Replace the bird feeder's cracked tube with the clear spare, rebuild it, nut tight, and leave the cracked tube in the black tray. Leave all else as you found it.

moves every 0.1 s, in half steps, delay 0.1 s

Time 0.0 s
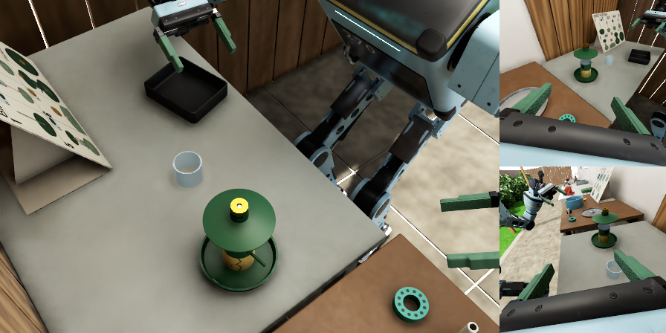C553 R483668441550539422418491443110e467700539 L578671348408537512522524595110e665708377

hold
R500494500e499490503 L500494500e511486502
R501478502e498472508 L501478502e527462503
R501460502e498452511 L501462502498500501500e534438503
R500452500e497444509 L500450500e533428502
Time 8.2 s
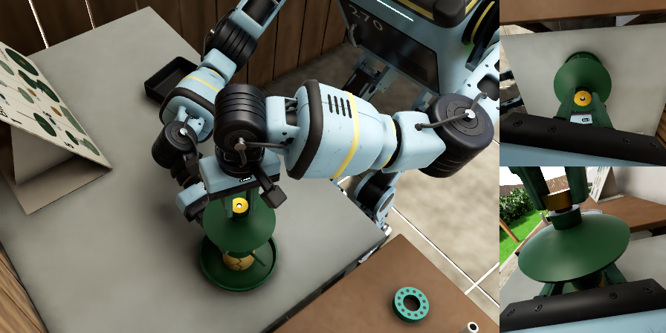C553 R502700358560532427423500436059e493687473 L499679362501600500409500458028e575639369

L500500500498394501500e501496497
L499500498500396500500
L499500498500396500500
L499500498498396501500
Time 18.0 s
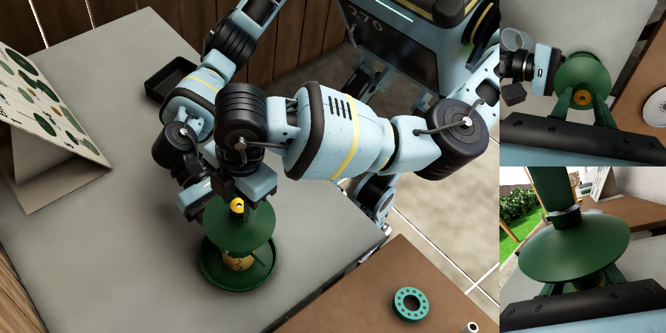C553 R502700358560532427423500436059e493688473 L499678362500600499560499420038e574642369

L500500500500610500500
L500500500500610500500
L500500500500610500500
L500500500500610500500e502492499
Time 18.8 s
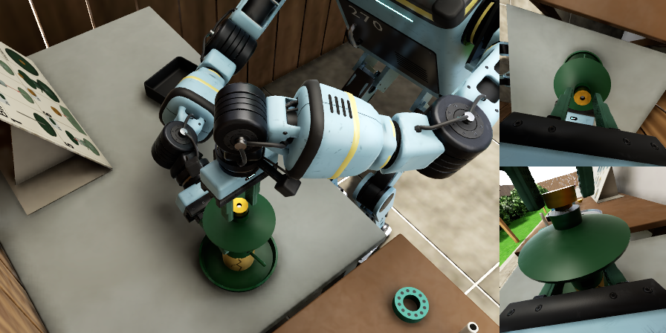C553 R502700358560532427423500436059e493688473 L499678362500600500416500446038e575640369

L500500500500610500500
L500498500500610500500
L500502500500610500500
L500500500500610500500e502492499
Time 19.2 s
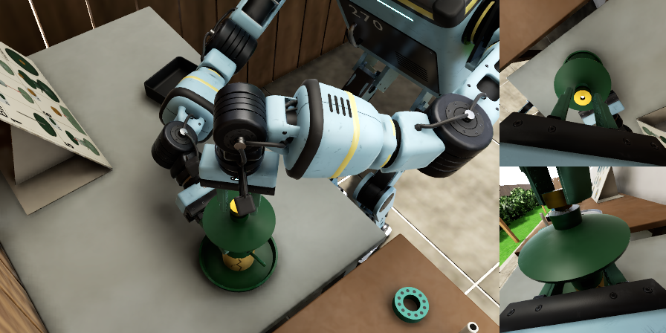C553 R502700358560532427423500436059e493687473 L499678362500600500403500526038e575639369

L500500500500610500500
L500498500500610500500
L500500500500602500500
L500500500500564500500
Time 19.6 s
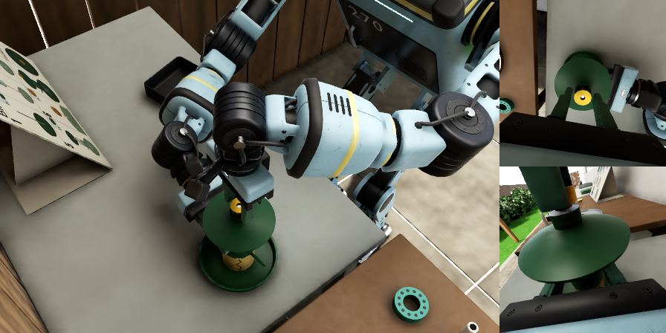C553 R502700358560532427423500436059e493688473 L499678362501600499453501588038e575638369

L500500500
hold
L500500500500500500462
hold
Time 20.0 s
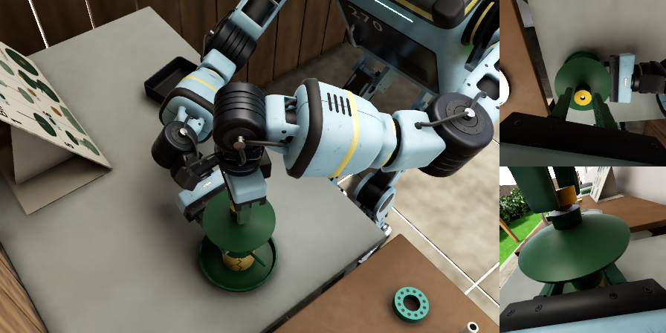C553 R502700358560532427423500436059e493688473 L499678362501600499470501595037e575639369

hold
hold
L500500500500492500500
L500500500500454500500
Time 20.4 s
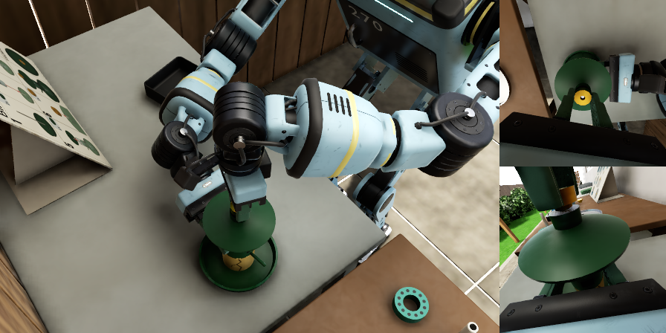C553 R502700358560532427423500436059e493688473 L499678362501600499470501595029e575639369

L500500500500414500500e500494500
L500500500498394501500
L500500500498390501500
L500500500500390500500
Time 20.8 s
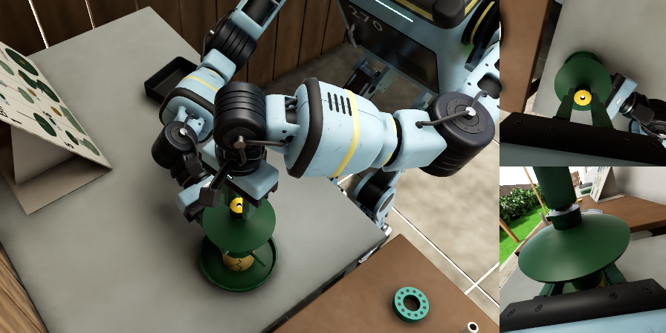C553 R502700358560532427423500436059e493688473 L499678362500600499419501559029e575638369

L500500500500390500500
L500500500500390500500e500498500
L500500500500390500500
L500500500500390500500
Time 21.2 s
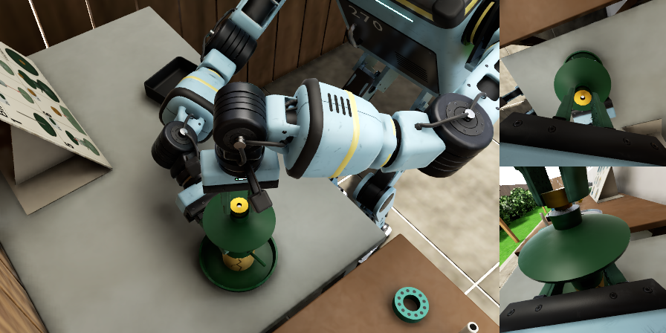C553 R502700358560532427423500436059e493688473 L499678362501600499402500481029e575639369

L500500500500390500500
L500500500498390501500
L500500500498390501500e499498498
L499500498500390500500
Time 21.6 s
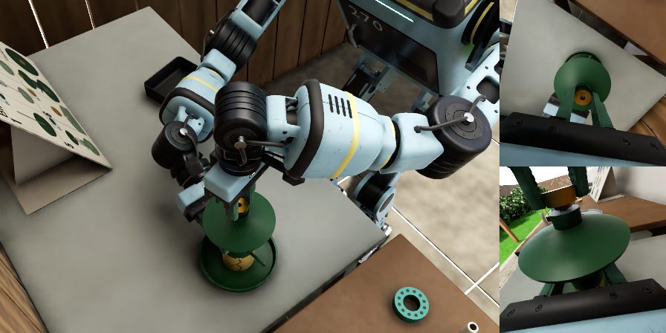C553 R502700358560532427423500436059e493688473 L499678362500600499447500415029e575640369

L499502498500390500500
L500502500498390501500
L500502500498390501500
L499502498500390500500e498502501
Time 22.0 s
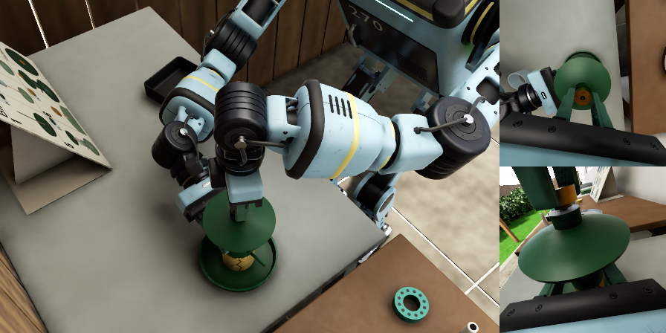C553 R502700358560532427423500436059e493688473 L499678362500600499527499404029e574641369

L499502498500390500500
L500502500500390500500
L500502500500390500500e497502499
L499502498500390500500
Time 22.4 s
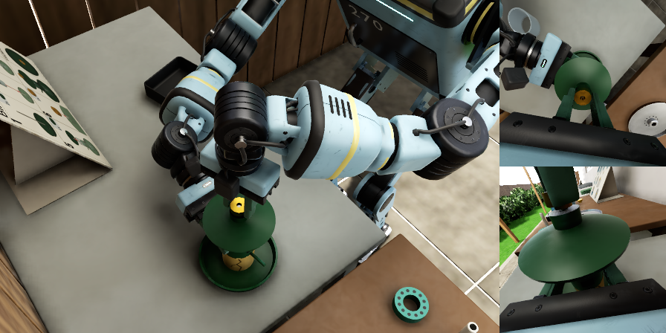C553 R502700358560532427423500437059e493687473 L499678362500600499589500454029e574642370

L499502498500390500500
L500502500500390500500
L500502500500390500500e502500499
L500502500500390500500
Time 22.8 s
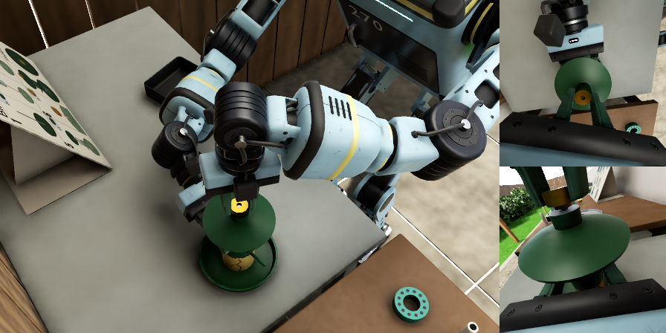C553 R502700358560532427423500436059e493688473 L499678362500600499594500533029e574643370

L500502500500390500500
L502502499500390500500
L502502499500398500510
L500502500500434500509
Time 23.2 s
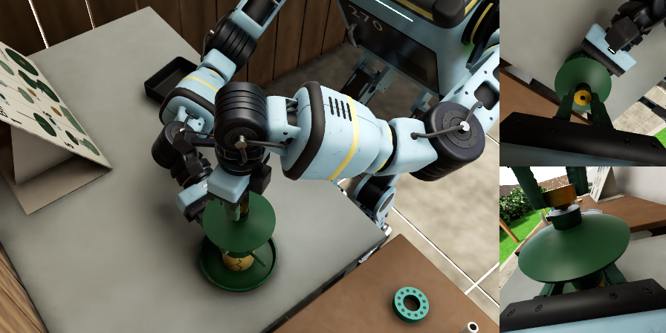C553 R502700358560532427423500436059e493688473 L499678362500600499540501592030e574643370

L500500500500474500500
hold
hold
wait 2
L500500500500546500500
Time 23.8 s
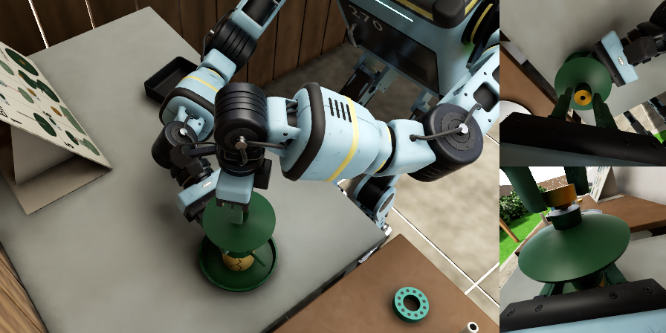C553 R502700358560532427423500436059e493688473 L499678362500600499521501598038e573644370

L500500500500592500500e505486497
L499500498500608500500
L500498500500610500500
L499500503500610500500
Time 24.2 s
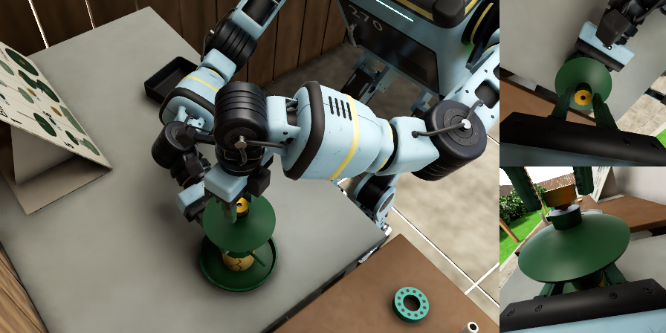C553 R502700358560532427423500436059e493687473 L499678362500600499568501573038e574642370

L500500500500610500500
L500500500500610500500
L500500500500610500500e503492498
L500500500500610500500
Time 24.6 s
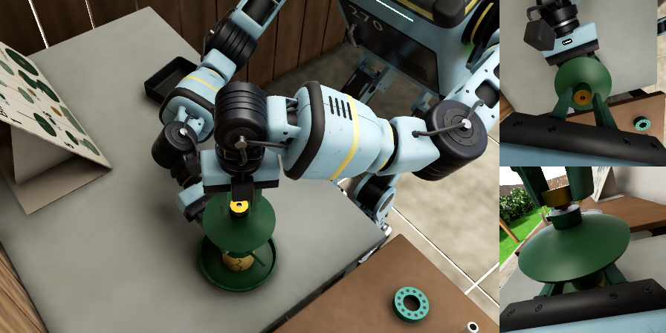C553 R502700358560532427423500436059e493687473 L499678362500600499600500500038e574642370

L500500500500610500500
L500500500499610498500
L500500500499610498500
L500500500502610499500e500490500
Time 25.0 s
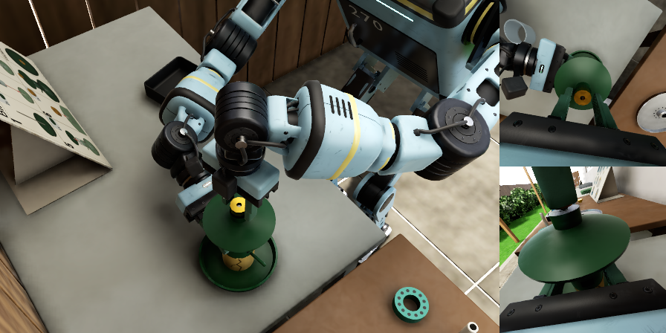C553 R502700358560532427423500436059e493687473 L499678362500600499568499427038e574641369

L500500500502610499500
L500500500500610500500
L500500500500610500500
L500500500500610500500
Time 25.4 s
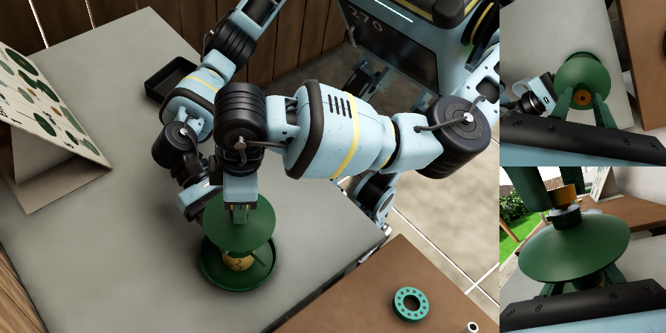C553 R502700358560532427423500436059e493688473 L499678362500600499492499400038e574640369

L500500500500608500500e504492499
L500500500500610500500
L499498498500610500500
L500502500500610500500
